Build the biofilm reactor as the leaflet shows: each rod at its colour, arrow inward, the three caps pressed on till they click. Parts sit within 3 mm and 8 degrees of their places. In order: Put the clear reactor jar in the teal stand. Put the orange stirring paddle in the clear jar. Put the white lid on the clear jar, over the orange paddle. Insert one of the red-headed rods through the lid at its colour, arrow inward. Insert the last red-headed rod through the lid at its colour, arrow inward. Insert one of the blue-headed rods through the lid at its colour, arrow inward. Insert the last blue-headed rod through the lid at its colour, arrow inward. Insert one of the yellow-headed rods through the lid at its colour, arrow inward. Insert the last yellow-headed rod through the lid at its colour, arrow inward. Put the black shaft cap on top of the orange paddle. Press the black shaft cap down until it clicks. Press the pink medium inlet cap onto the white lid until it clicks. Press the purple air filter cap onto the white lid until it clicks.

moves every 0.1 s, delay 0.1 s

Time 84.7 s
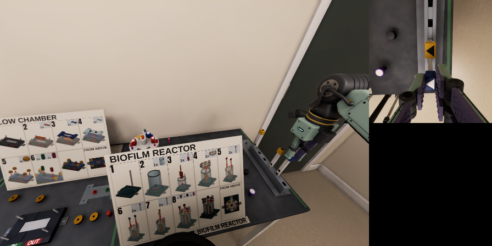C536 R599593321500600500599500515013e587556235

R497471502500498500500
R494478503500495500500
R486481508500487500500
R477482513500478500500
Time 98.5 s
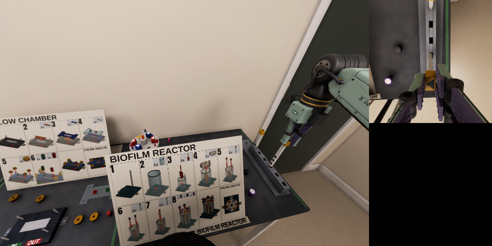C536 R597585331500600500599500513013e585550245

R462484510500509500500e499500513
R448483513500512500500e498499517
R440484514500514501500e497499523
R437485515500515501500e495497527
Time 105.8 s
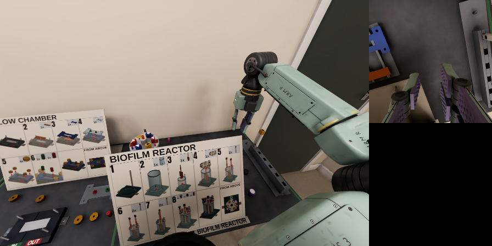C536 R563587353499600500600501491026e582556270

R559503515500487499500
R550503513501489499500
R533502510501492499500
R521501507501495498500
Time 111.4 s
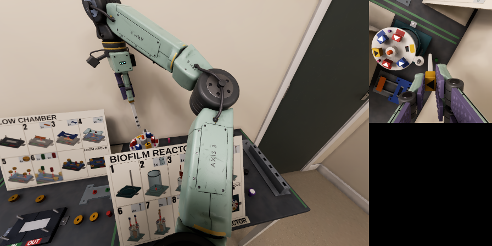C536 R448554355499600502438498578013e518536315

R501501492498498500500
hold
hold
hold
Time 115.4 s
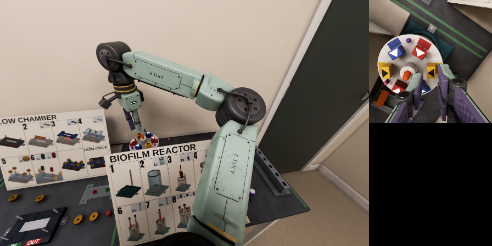C536 R454579342500600500433500574019e536547316

R542491499500498500500
R556498499500498500517
R564505498499497500500e548513473
R568509498499497499500e550505462
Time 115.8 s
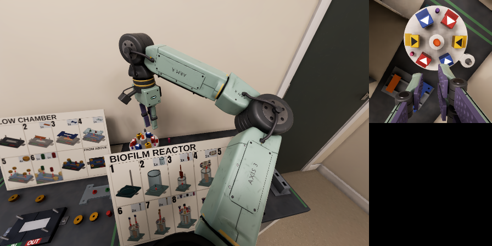C536 R474576342499600501431499572022e548548310

R568511498500497499500e546505458
R568511497500497499500e542503453
R568512497499497500500e537506454
R567511498499497500500e530502453
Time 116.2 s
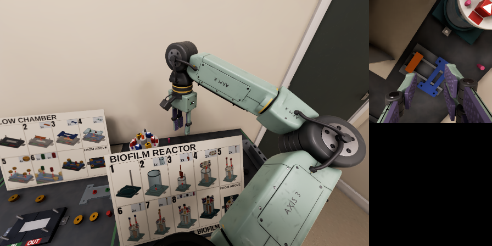C536 R503580341500600501427499569036e568551292

R568511498500497499500e526505455
R568511498500497499500e521501454
R568512497500497499500e517504460
R567511496500497499500e513502461
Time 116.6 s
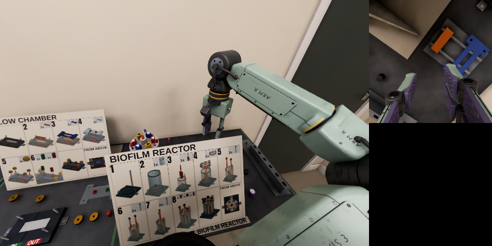C536 R532586340499600500424499565036e580553272

R566511494500497499500e510501463
R564510492500497499500e509506468
R554509489e508510473
R542509486500498500500e504502474
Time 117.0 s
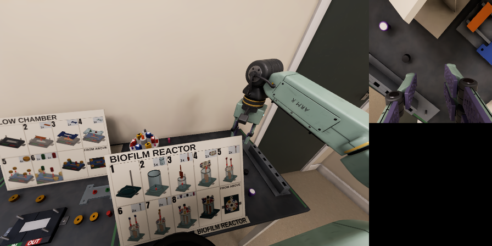C536 R560590338500600500421500562036e585555257

R529514485500498499500e502498474
R519523486500498499500e503503477
R512540489500498500500
R509553492500498500500
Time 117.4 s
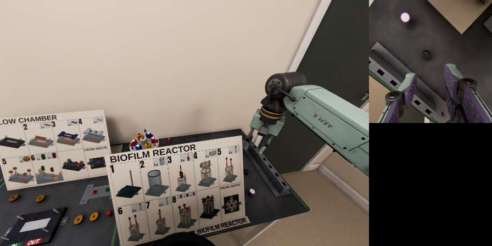C536 R571599332500600500420500560036e587557246

R505556495500498500500
R502552498500498500500
R500536500
R500523500
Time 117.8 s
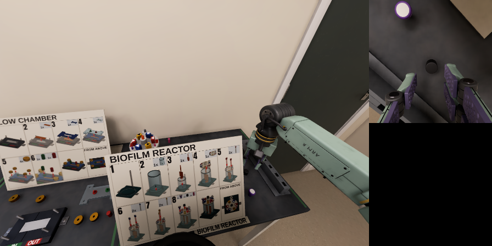C536 R573621330500600500418500557036e591569242

R500510499
hold
hold
hold
hold
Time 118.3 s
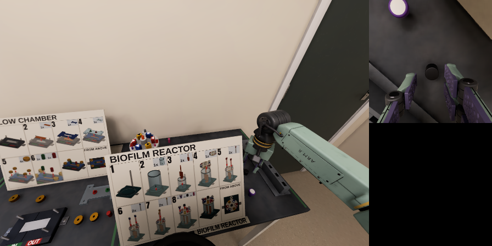C536 R573625330500600500418500557036e591572241

R499504501500499500500
R499509501
R499516501
R499519500
R499516500
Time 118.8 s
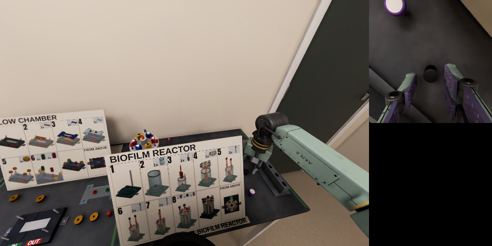C536 R573629330500600500418500557036e591574242

R500510500
R500505500
hold
hold
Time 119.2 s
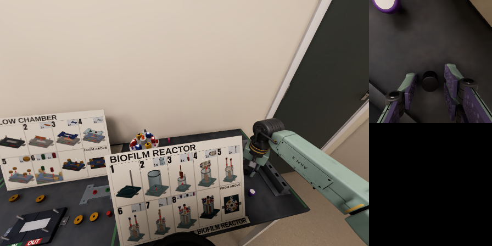C536 R572634330500600500418500557036e592576242

R500500500500500500464
hold
hold
hold
hold
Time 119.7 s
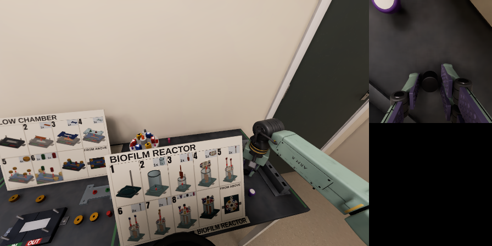C536 R572634330500600500418500557024e592576242

hold
hold
hold
R500493500
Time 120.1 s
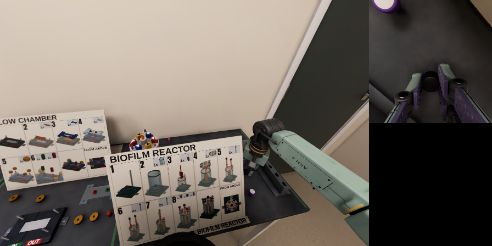C536 R572634330500600500418500557020e592576242

R500484500
R500469500
R500458501500499499500
R497448502500498500500
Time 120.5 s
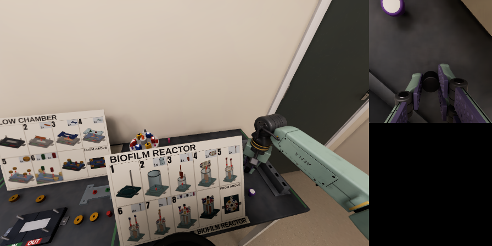C536 R572627330500600500418500557020e591573241

R492445505499497500500
R487442510499497500500
R481440514500497500500
R474444515500497500500
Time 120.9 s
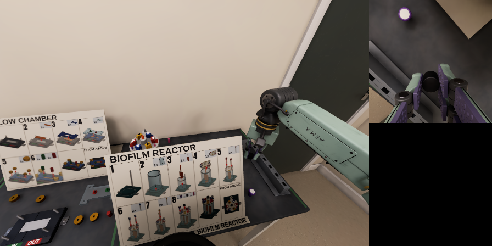C536 R569604332500600500416500554020e589561246

R467451514500497500500
R456462511500496500500
R445470508500496500500
R439482504500496500500e488490529
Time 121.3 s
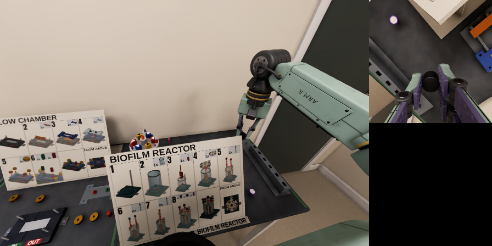C536 R555582338500600500413500549020e583549257

R434489502500496500500e488494532
R432496500500497501500e486491530
R433499499500497501500e482486528
R434500498500497501500
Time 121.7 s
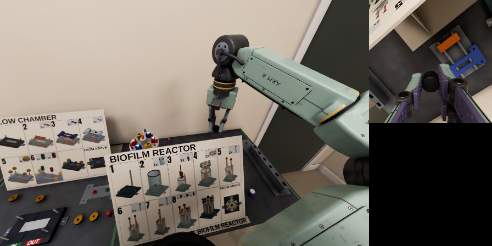C536 R527576338501600500410501544020e577544269

R432501499500497501500e478497540
R432501499500497501500e475500545
R433501499500496501500e471504548
R432500498500496501500e465500545
